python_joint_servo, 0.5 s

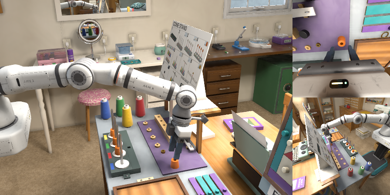R joints 26 76 32 -4 82 -22, 704 -329 72, -19 1 -98, -5 -100 0, 44. Torso joints 504. Camera 355 -1150 671, 27 88 -39, 95 -30 -3
arm.servo_j([0.451, 1.335, 0.552, -0.071, 1.432, -0.385])
arm.gripper.move(0.044)
torso.move(0.504)

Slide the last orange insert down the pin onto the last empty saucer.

arm.servo_j([0.452, 1.359, 0.526, -0.068, 1.417, -0.386])
